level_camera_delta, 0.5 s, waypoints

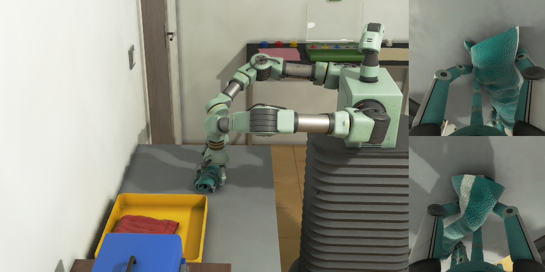R 28 1070 1893, 0 100 0, 100 0 -8, 27, tips 0 -29 148, 15 10 147, -15 10 147. L 21 1069 1746, 0 100 0, -100 0 3, 62, tips 0 81 147, 16 -9 146, -15 -9 147. Base. Camera 1891, -1 45 89, 100 2 0

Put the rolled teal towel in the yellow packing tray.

R500500500500500500497t500504499i500498500m499499500 L500500500500500500468t500450503i500500500m500500500 B500500500
